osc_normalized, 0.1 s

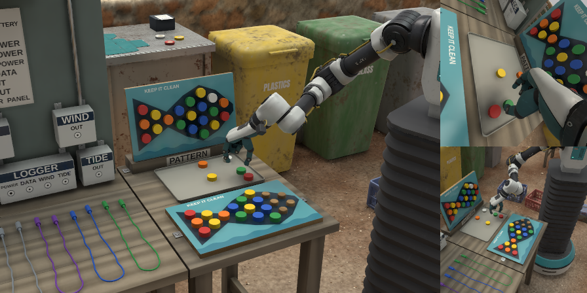R 338 -523 61, -5 -6 -100, 48 -88 3, 28, tips 15 17 124, 15 76 125, 6 43 74, -10 40 66, -21 39 60. Base. Camera 1484 490 850, -65 -62 -44, -69 72 1

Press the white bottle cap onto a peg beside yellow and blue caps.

[-0.073, -0.119, -0.002, 0.004, 0.013, -0.103, 0.42, 0.000, 0.000, 0.000, 0.000, 0.000, 0.000, 0.000, 0.000, 0.000, 0.000, 0.000, 0.000, 0.000, 0.000, 0.000, 0.000, 0.000, 0.000]
